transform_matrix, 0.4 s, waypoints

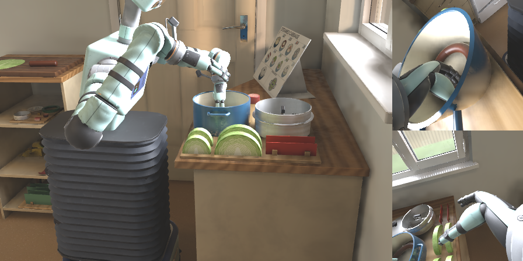R 442 -329 305, 28 77 -58, 89 -44 -15, 81, tips 13 -10 103, 18 89 104, 3 90 105. L 419 61 45, -6 23 -97, -26 94 23, 33, tips 12 -16 105, 18 -63 105, 4 -62 105. Base. Camera 578 -1464 589, -15 92 -37, 99 15 -3
right matrix: 0.371 0.887 0.277 0.442 0.471 -0.436 0.767 -0.329 0.801 -0.154 -0.579 0.305; gripper: 0.081; thumb: 0.013 -0.010 0.103; index: 0.018 0.089 0.104; middle: 0.003 0.090 0.105
left matrix: -0.964 -0.260 -0.059 0.419 -0.267 0.937 0.226 0.061 -0.003 0.234 -0.972 0.045; gripper: 0.033; thumb: 0.012 -0.016 0.105; index: 0.018 -0.063 0.105; middle: 0.004 -0.062 0.105
base: 0.000 0.000 0.000

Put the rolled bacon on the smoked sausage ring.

right matrix: 0.370 0.887 0.277 0.442 0.472 -0.436 0.766 -0.329 0.800 -0.153 -0.580 0.305
left matrix: -0.964 -0.260 -0.060 0.419 -0.267 0.937 0.226 0.058 -0.003 0.234 -0.972 0.150; thumb: 0.012 -0.017 0.105; index: 0.018 -0.062 0.105
